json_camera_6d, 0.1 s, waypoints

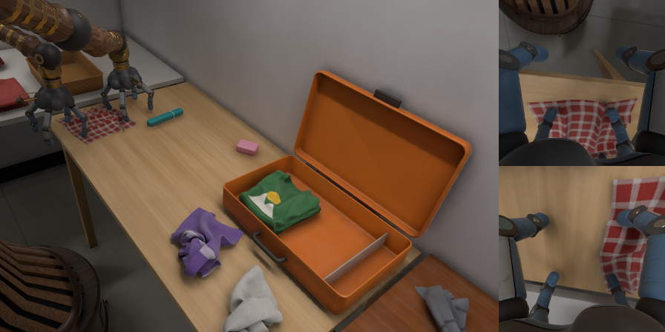R -494 -249 1608, -1 74 67, -100 0 -2, 149, tips 0 -80 179, 85 -1 178, 0 88 178, -80 0 179. L -705 -131 1429, -15 82 55, -99 -11 -10, 150, tips 0 82 179, 82 0 179, 1 -88 177, -88 1 177. Base. Camera 850, 8 -79 -61
{"right": {"position": [-0.494, -0.249, 1.608], "rotation": [0.020, 0.668, -0.744, -1.000, 0.002, -0.024], "gripper": 0.149, "thumb": [0.000, -0.080, 0.179], "index": [0.085, -0.001, 0.178], "middle": [0.000, 0.088, 0.178], "ring": [-0.080, 0.000, 0.179]}, "left": {"position": [-0.705, -0.131, 1.429], "rotation": [0.027, 0.561, -0.827, -0.989, -0.107, -0.104], "gripper": 0.150, "thumb": [0.000, 0.082, 0.179], "index": [0.082, 0.000, 0.179], "middle": [0.001, -0.088, 0.177], "ring": [-0.088, 0.001, 0.177]}, "base": [0.000, 0.000, 0.000]}

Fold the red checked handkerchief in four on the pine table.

{"right": {"position": [-0.495, -0.245, 1.609], "rotation": [0.012, 0.673, -0.740, -1.000, 0.006, -0.010], "gripper": 0.144, "thumb": [0.000, -0.080, 0.179], "index": [0.082, 0.000, 0.179], "middle": [-0.001, 0.082, 0.179], "ring": [-0.080, 0.000, 0.179]}, "left": {"position": [-0.705, -0.130, 1.430], "rotation": [0.024, 0.548, -0.836, -0.987, -0.121, -0.107], "gripper": 0.139, "thumb": [0.000, 0.077, 0.179], "index": [0.077, 0.000, 0.180], "middle": [0.001, -0.079, 0.179], "ring": [-0.080, 0.000, 0.179]}, "base": [0.000, 0.001, 0.000]}
